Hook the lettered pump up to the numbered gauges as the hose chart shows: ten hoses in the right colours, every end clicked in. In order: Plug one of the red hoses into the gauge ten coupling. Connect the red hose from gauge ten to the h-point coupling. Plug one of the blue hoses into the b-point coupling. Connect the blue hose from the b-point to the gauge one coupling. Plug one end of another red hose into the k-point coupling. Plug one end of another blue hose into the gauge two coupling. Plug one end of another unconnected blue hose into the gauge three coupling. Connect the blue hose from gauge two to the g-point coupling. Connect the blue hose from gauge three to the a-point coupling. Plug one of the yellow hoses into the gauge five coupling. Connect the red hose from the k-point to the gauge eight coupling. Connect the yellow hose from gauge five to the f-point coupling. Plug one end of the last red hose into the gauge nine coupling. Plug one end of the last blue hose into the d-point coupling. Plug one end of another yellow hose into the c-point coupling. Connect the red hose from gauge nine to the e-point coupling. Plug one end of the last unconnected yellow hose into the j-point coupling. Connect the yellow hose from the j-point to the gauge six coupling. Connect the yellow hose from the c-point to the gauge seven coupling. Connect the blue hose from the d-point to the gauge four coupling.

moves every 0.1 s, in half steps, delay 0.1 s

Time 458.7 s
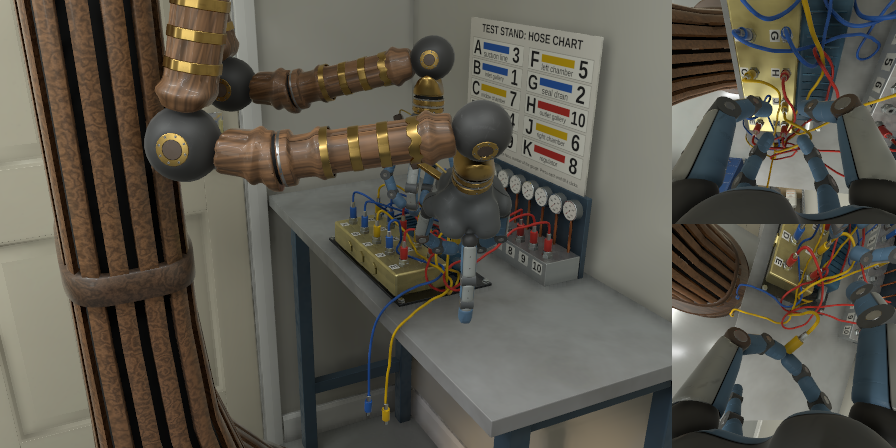C523 R549623517500586551600501498000t500491662i615500677m500509661r379500675e446567492 L541622577493600494536508593054t500538679i536500679m500464679r457500679e446568608

R486484528512494500500r504500502 L497444504488484502500t500498500r506500500
R484486528512494500500 L496452503484480500500
R484486528512492500500 L494462503482478502500
R483486526510494501500 L494470503482478502500
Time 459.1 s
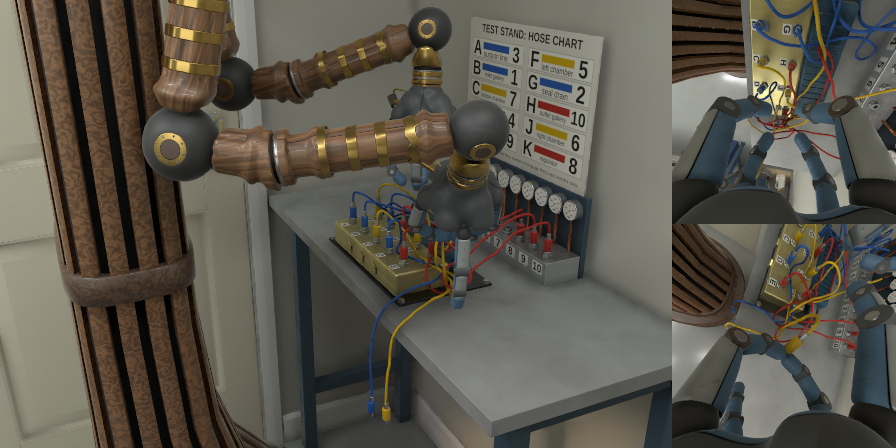C523 R547619524497581559600501503000t500491662i616500677m500509661r384500677e445567492 L541610577495598483524518596052t500536679i536500679m500464679r463500679e446568608

R485486526510494501500 L494474501482478502500
R486486528512494500500 L494474501482478504500
R485486526510494501500 L494474503481478507500
R485486524508494499500 L494474503481478507500
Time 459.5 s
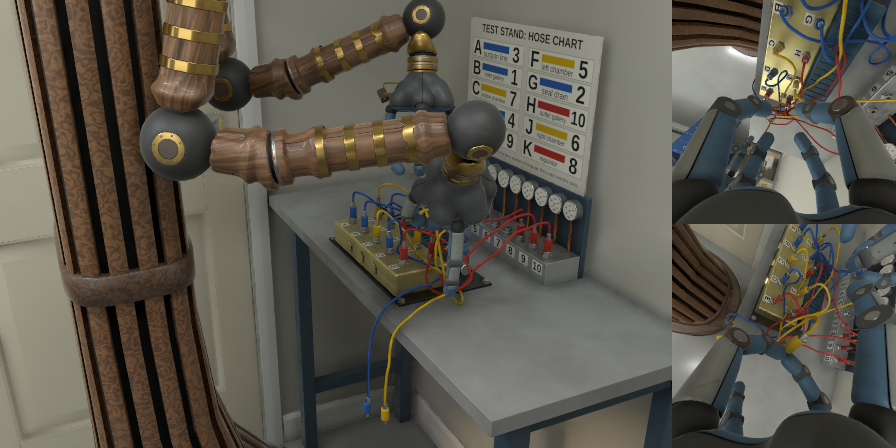C523 R544616530494576565600501508000t500491662i616500677m500509661r384500677e444566492 L540604577496595469506531595051t500536679i536500679m500464679r464500679e444569610

R489486524508496499500 L494474501483478506500
R489486522508496501500 L492474501483480506500
R490486519506496501500 L492476503481480507500
R490486519506498499500 L494476501481478509500
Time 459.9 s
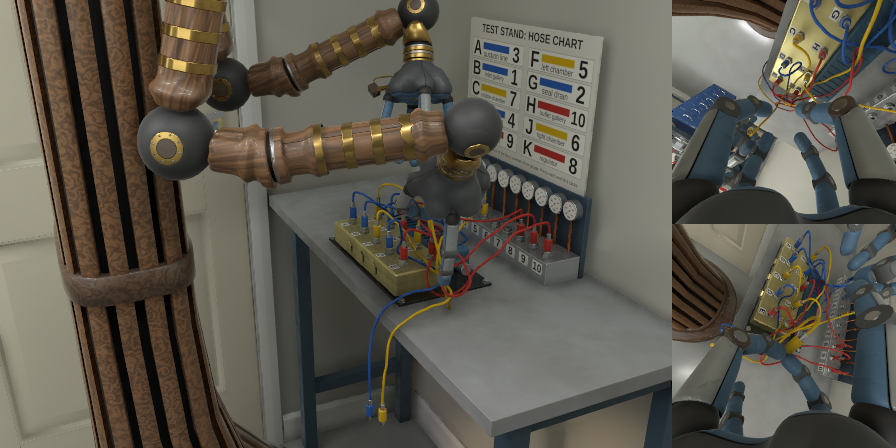C523 R541613535492572568599501512000t500491662i616500677m500509661r384500677e443566492 L539598577497590456489543589051t500536679i536500679m500464679r464500679e443569611

R492488517504498499500 L494476501483478508500
R494488513 L494474503483480508500
R495488511502498500500 L494474503481482511500
R495490511 L494476501481482511500
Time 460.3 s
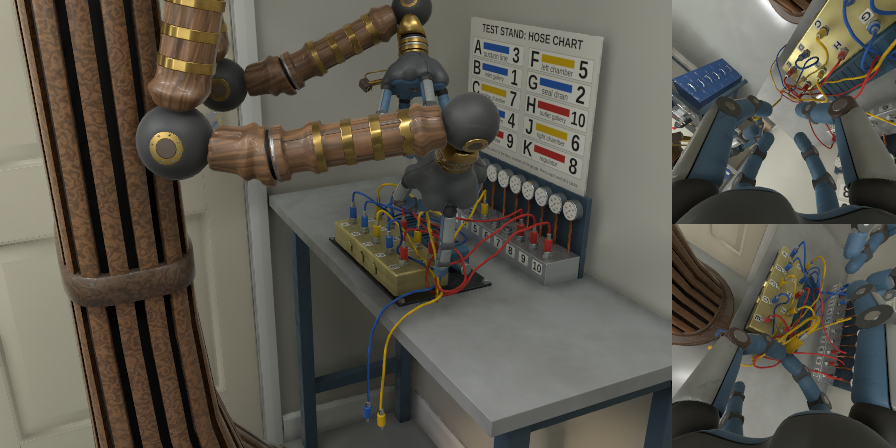C523 R540611538491571570599500513000t500491662i616500677m500509661r384500677e443566492 L538592577500583444471553580051t500536679i536500679m500464679r464500679e441569611

R495490511 L494476501483482510500
R495490509 L494476501483482512500
R497492504 L494476501483482512500
L492476501483482512500
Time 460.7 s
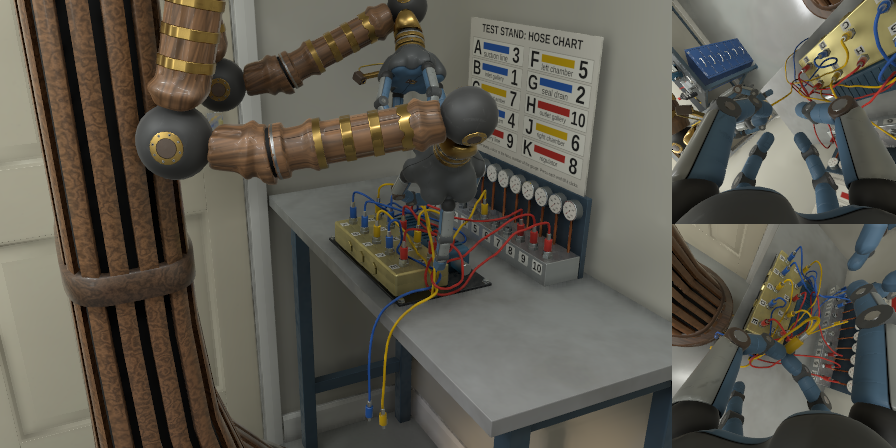C523 R540609540491571570599500513000t500491662i616500677m500509661r384500677e443566492 L538587576501575434455559567051t500536679i536500679m500464679r464500679e440569612

L492474499485484512500
L494474499485484512500
L496476501485484512500
L494476501486486514500
